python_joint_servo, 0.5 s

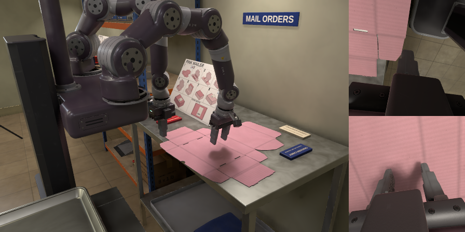R joints -5 56 30 74 33 22 -119, 476 -110 48, -1 21 -98, 100 4 0, 50. L joints -40 34 43 104 6 1 -55, 280 8 86, -1 1 -100, -100 -3 1, 0. Torso joints 911. Base. Camera -204 -871 560, 49 79 -37, 84 -54 -4
right.servo_j([-0.081, 0.971, 0.527, 1.298, 0.576, 0.393, -2.074])
right.gripper.move(0.050)
left.servo_j([-0.689, 0.585, 0.744, 1.813, 0.108, 0.010, -0.964])
left.gripper.move(0.000)
torso.move(0.911)
base.move(0.000, 0.000, 0.000)

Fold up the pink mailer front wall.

right.servo_j([-0.053, 1.076, 0.490, 1.268, 0.525, 0.352, -2.078])
left.servo_j([-0.883, 0.775, 0.673, 1.600, 0.021, 0.093, -0.656])
torso.move(0.908)
